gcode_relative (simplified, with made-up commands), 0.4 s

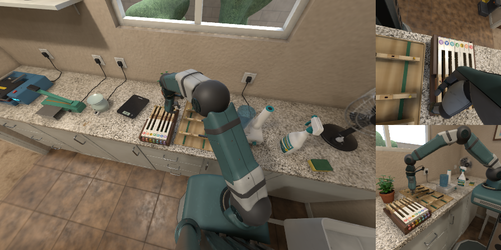R 532 350 134, 48 -38 -79, -57 56 -61, 9, tips 15 30 124, 16 64 125, 6 43 74. Base. Head 10 56. Camera 10 186 757, 55 10 -83, 17 -98 0

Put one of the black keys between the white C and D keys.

G91 G1 X9.5 Y-85.2 Z0.6 A-6.6 B20.9 C14.9 S8.8
